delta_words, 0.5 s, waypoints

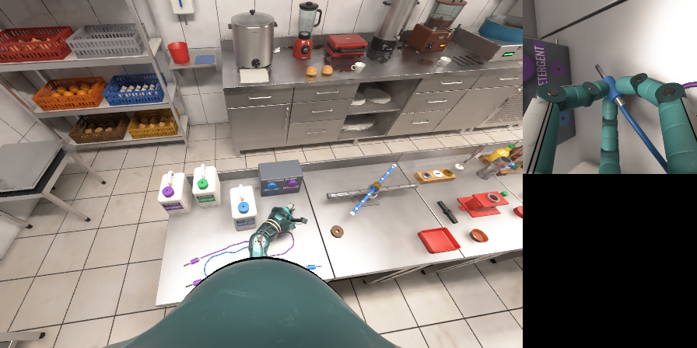R 117 772 374, 42 74 53, -41 68 -61, 11, tips 0 -10 148, 14 8 150, -14 8 150. Base. Camera 829, 0 79 61, 100 0 0

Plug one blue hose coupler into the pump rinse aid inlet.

R left 36 down 8 away 34 tipaway 4 ccw 29 tipleft 3 close 11t500507496i474489484m524490484 B500500500
